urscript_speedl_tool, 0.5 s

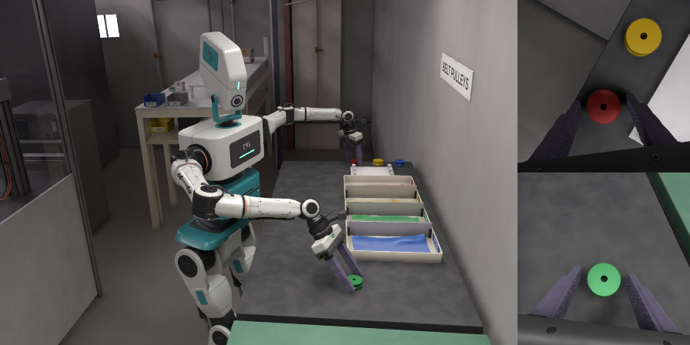R 245 826 1213, 50 82 -28, -48 0 -88, 70. L 446 828 2261, 18 98 10, 49 0 -87, 70. Base. Camera 844, -2 36 93, 100 5 0

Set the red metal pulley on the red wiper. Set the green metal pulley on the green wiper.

speedl(in_tool([0.000, 0.000, 0.000, 0.00, 0.00, 0.00]), a=5) # right
rq_move(175) # right
speedl(in_tool([0.000, 0.000, 0.000, 0.00, 0.00, 0.00]), a=5) # left
rq_move(175) # left
set_base([0.000, 0.000, 0.000])
